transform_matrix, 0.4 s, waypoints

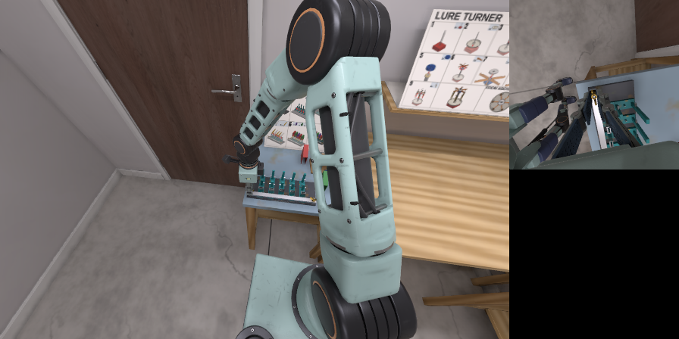R 376 244 55, 0 0 -100, 99 14 0, 13. Base. Camera -9 149 741, 58 11 -81, 19 -98 0
matrix: -0.140 0.990 0.001 0.376 0.990 0.140 0.000 0.244 0.000 0.001 -1.000 0.055; gripper: 0.013
base: 0.000 0.000 0.000

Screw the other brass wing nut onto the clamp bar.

matrix: 0.717 0.697 -0.007 0.377 0.697 -0.717 -0.003 0.244 -0.008 -0.003 -1.000 0.053; gripper: 0.000
